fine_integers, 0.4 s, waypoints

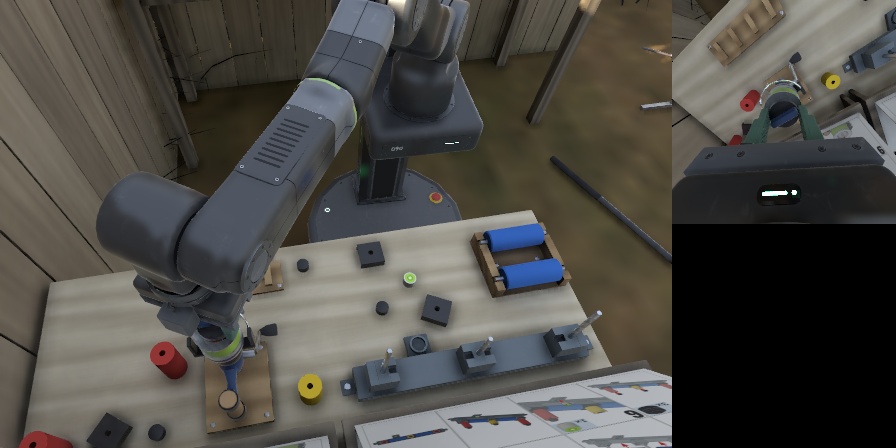R 631 -437 197, 0 0 -100, 45 90 0, 41. Camera 868 -321 750, -55 9 -83, 14 99 1
63068,-43695,19651,7187,30577,-46,4081

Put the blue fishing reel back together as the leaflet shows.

63233,-43814,19462,7187,30582,-38,2993
